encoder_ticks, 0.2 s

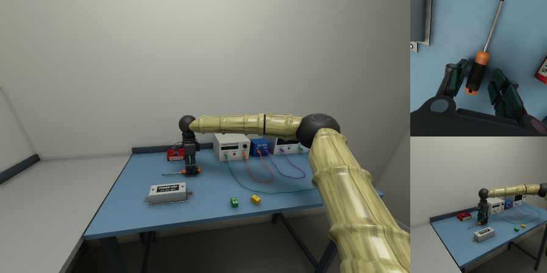R joints 113 30 72 92 109 84 -30, 787 -60 42, 0 0 -100, 100 -3 0, 55. Torso joints 458. Base. Camera 142 -18 483, 91 -17 -39, -18 -98 0
3330,2385,2870,3099,3292,3000,1707,55,458,0,0,2048

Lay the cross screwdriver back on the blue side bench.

3363,2395,2881,3113,3302,3014,1714,62,458,0,0,2048
